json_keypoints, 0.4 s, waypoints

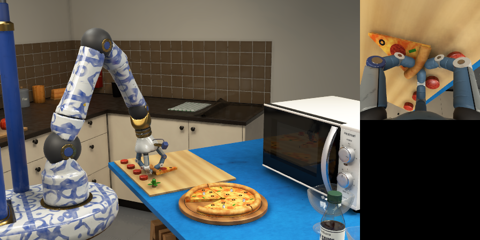R 411 158 17, 18 1 -98, -98 1 -18, 19, tips 0 -19 131, 12 11 131, -13 11 131. Base. Camera -159 -1321 579, 41 88 -22, 90 -43 -2
{"arm": {"points": [389.6, 157.2, 135.1, 429.8, 158.0, 20.4, 391.7, 158.4, 13.6], "thumb": [0.0, -18.9, 130.7], "index": [12.5, 10.6, 130.9], "middle": [-12.9, 10.7, 130.8]}, "base": [0.0, 0.0, 0.000]}

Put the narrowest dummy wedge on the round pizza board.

{"arm": {"points": [389.3, 156.2, 168.9, 421.6, 157.0, 52.7, 399.1, 157.3, 48.7], "thumb": [0.0, -12.1, 127.6], "index": [8.9, 2.3, 126.8], "middle": [-8.7, 3.7, 126.9]}}
